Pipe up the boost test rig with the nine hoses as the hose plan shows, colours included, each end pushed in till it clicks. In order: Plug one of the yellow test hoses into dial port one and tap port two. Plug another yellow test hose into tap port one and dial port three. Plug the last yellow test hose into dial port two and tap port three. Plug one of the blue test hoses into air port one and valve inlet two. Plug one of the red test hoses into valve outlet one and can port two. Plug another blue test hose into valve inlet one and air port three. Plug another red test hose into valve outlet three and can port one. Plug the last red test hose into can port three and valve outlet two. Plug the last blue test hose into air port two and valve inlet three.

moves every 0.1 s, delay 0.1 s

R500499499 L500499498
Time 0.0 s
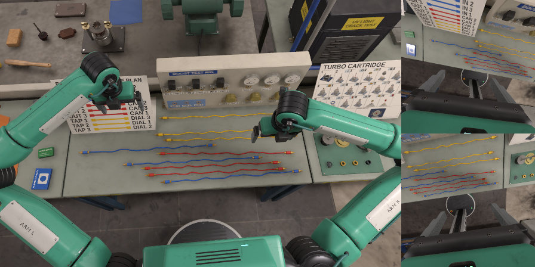C568 R559709331500600500600500509110e646668301 L439696351500600500600500510110e374657285

R500502499 L500502498
R500508498e499509501 L500508499e501509502
R500516498e499518501 L500516499e502518502
R500523499e499524501 L500523499e501524502
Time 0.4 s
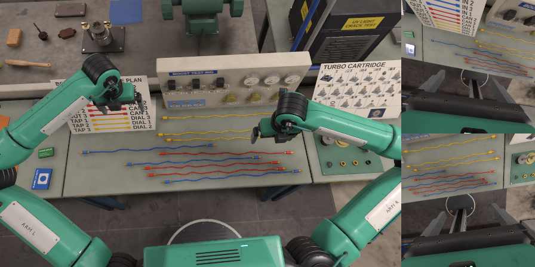C568 R559712330500600500600500509110e647669301 L439699350500600500600500510110e374658285

R500526500e499525502 L500527499e500525502
R500525499e499524502 L500525499e500524502
R500521498e499522501 L500520498e501522502
R500519498e499521501 L500519498e501521502
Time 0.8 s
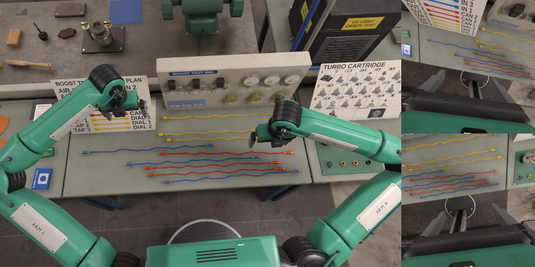C568 R559724331500600499600500509110e647682301 L439711351500600500600500510110e374670285

R500518498e499520501 L500518498e501520502
R500514499e498518501 L500514499e502518502
R500506499e498511501 L500506499e503511501
hold
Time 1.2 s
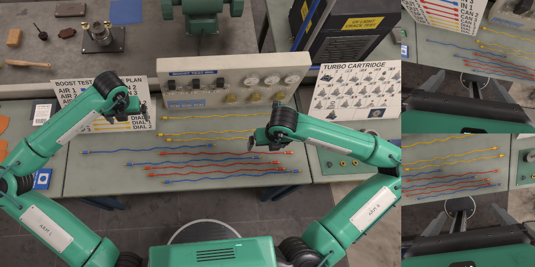C568 R559730331500600500600500509110e647688301 L439717351500600500600500510110e374676285

hold
hold
hold
B500499500
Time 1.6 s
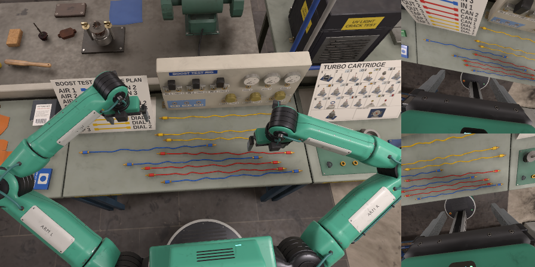C568 R559729330500600500600500509110e646688301 L439717350500600500600500510110e375677285

B500490500
B499476500
B499465500
R509501499 B499465500
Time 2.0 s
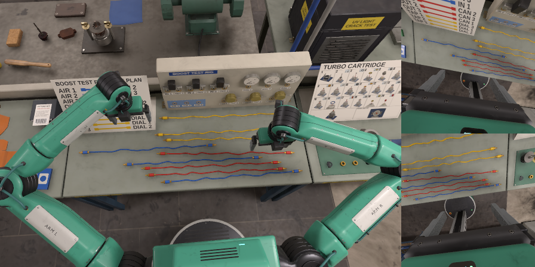C568 R567729331501600500600499509110e655689301 L446717351501600500600499510110e383677286

B500474499
hold
hold
hold
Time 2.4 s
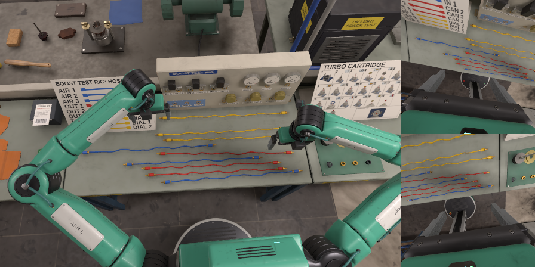C568 R576730332500600499600500509110e661688302 L456717352500600500600500509110e390678286

hold
hold
hold
hold
